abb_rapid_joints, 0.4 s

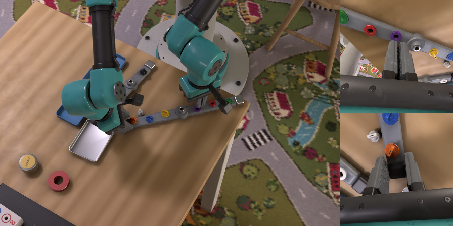R joints -3 70 46 9 74 70, 787 -142 22, -18 46 -87, 93 38 0, 27. L joints -19 57 82 -25 51 70, 713 50 68, -1 0 -100, 56 -83 0, 3. Camera 1473 47 1301, -50 -5 -87, -13 99 2
T_ROB_R: MoveAbsJ [-3.2,70.1,46.1,8.7,74.3,69.6], vmax, fine, tool0;
T_ROB_R: g_MoveTo 27.3;
T_ROB_L: MoveAbsJ [-18.6,56.8,81.9,-24.6,50.9,69.7], vmax, fine, tool0;
T_ROB_L: g_MoveTo 3.0;

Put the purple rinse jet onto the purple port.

T_ROB_R: MoveAbsJ [-3.1,70.1,46.0,8.8,74.4,69.6], vmax, fine, tool0;
T_ROB_R: g_MoveTo 0.0;
T_ROB_L: MoveAbsJ [-17.8,58.5,83.1,-26.4,47.7,69.5], vmax, fine, tool0;
T_ROB_L: g_MoveTo 0.3;
